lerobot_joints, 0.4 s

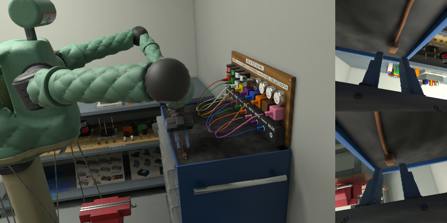R joints 102 48 -123 126 -102 109 -4, 579 -337 43, -10 -68 -72, 99 -15 0, 28. L joints 101 24 -119 115 79 -107 169, 656 127 45, 14 69 -71, -98 19 0, 28. Torso joints 760. Camera 293 -1282 587, 22 90 -37, 96 -28 -10
{"right_j1.pos": 102.0, "right_j2.pos": 48.2, "right_j3.pos": -123.3, "right_j4.pos": 125.7, "right_j5.pos": -101.8, "right_j6.pos": 109.3, "right_j7.pos": -4.3, "right_grip.pos": 25, "left_j1.pos": 100.6, "left_j2.pos": 23.9, "left_j3.pos": -119.4, "left_j4.pos": 115.1, "left_j5.pos": 79.2, "left_j6.pos": -106.8, "left_j7.pos": 169.0, "left_grip.pos": 25, "t1.pos": 760.4}

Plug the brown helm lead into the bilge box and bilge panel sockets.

{"right_j1.pos": 101.8, "right_j2.pos": 48.0, "right_j3.pos": -123.4, "right_j4.pos": 125.1, "right_j5.pos": -100.8, "right_j6.pos": 109.1, "right_j7.pos": -3.0, "right_grip.pos": 25, "left_j1.pos": 100.0, "left_j2.pos": 24.0, "left_j3.pos": -119.1, "left_j4.pos": 114.5, "left_j5.pos": 80.0, "left_j6.pos": -106.8, "left_j7.pos": 170.2, "left_grip.pos": 25, "t1.pos": 760.4}
